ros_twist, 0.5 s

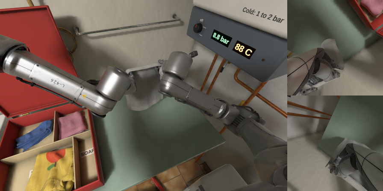R 672 -213 284, 99 10 -8, -6 -15 -99, 0, tips 17 40 135, 24 53 135, 9 53 136, -11 52 132. L 620 -30 284, 99 -11 -7, 9 26 96, 0, tips 17 -42 135, 26 -54 136, 2 -53 136, -12 -50 131. Base. Head -12 46. Camera 135 -17 647, 68 -14 -72, -20 -98 0

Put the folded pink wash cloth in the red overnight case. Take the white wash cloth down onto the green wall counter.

right_twist: {linear: {x: -0.015, y: 0.036, z: -0.005}, angular: {x: -0.02, y: 0.08, z: 0.00}}
right_gripper: {position: 0.000}
right_thumb: {thumb_x: 0.000, thumb_y: 0.000, thumb_z: 0.000}
right_index: {index_x: 0.000, index_y: 0.000, index_z: 0.000}
right_middle: {middle_x: 0.000, middle_y: 0.000, middle_z: 0.000}
right_ring: {ring_x: 0.000, ring_y: 0.000, ring_z: 0.000}
left_twist: {linear: {x: -0.018, y: 0.038, z: -0.006}, angular: {x: -0.02, y: 0.08, z: 0.00}}
left_gripper: {position: 0.000}
left_thumb: {thumb_x: 0.000, thumb_y: 0.000, thumb_z: 0.000}
left_index: {index_x: 0.000, index_y: 0.000, index_z: 0.000}
left_middle: {middle_x: 0.000, middle_y: 0.000, middle_z: 0.000}
left_ring: {ring_x: 0.000, ring_y: 0.000, ring_z: 0.000}
cmd_vel: {linear: {x: 0.000, y: 0.000}, angular: {z: 0.000}}
head: {pan: 0.00, tilt: 0.00}
